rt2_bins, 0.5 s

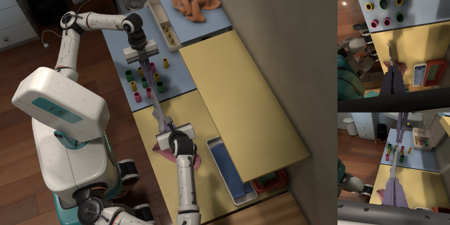R 377 13 256, 0 71 -70, 100 0 0, 3. L 379 226 257, 0 -44 -90, 100 0 0, 3. Base. Camera 267 -600 1515, 9 46 -88, 93 -35 -9

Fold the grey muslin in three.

0 131 128 128 128 117 128 255 130 128 128 123 118 129 243 128 128 128
